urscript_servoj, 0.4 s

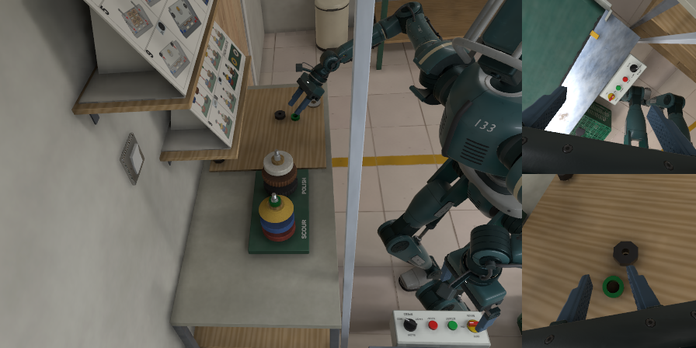R joints 89 111 -110 106 -83 26 -16, 382 -557 862, 70 4 -71, 6 -100 -1, 48. L joints -15 108 26 120 110 -89 36, 349 360 1012, 0 0 -100, 0 -100 0, 110. Torso joints 346. Base. Camera 781 654 1906, -13 -66 -74, -94 31 -12
servoj([1.5490, 1.9334, -1.9168, 1.8452, -1.4489, 0.4529, -0.2846]) # right
rq_move(144) # right
servoj([-0.2689, 1.8831, 0.4467, 2.0896, 1.9120, -1.5597, 0.6289]) # left
rq_move(0) # left
set_torso([0.346])
set_base([0.000, 0.000, 0.0000])

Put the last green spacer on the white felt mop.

servoj([1.5289, 1.8960, -1.9834, 1.8168, -1.4374, 0.3661, -0.3000]) # right
servoj([-0.2681, 1.8823, 0.4463, 2.0895, 1.9116, -1.5606, 0.6284]) # left
